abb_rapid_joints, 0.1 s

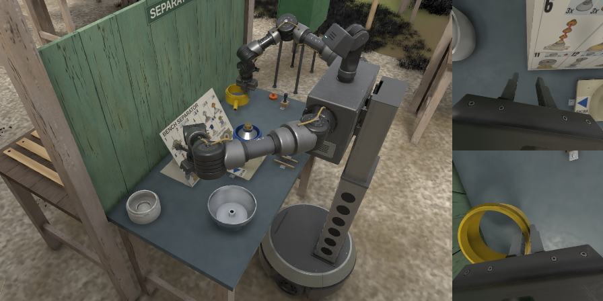R joints 104 16 -127 85 -69 11 66, 579 -245 128, 1 -20 -98, -100 -1 0, 12. L joints 97 59 -114 109 -60 -11 -56, 512 397 105, 24 -6 -97, -23 -97 0, 36. Torso joints 718. Base. Camera -134 1179 1194, 37 -62 -69, -86 -52 0
T_ROB_R: MoveAbsJ [104.0,16.3,-127.2,85.1,-68.9,11.3,65.9], vmax, fine, tool0;
T_ROB_R: g_MoveTo 11.8;
T_ROB_L: MoveAbsJ [96.6,58.9,-113.8,109.0,-60.2,-10.7,-56.0], vmax, fine, tool0;
T_ROB_L: g_MoveTo 36.2;
Set_torso [718.4];
Set_base [0.0,0.0,0.0];

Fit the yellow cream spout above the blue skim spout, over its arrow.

T_ROB_R: MoveAbsJ [110.4,15.9,-128.1,92.9,-66.8,11.2,54.6], vmax, fine, tool0;
T_ROB_R: g_MoveTo 0.0;
T_ROB_L: MoveAbsJ [99.1,58.9,-115.5,95.9,-62.5,1.0,-78.3], vmax, fine, tool0;
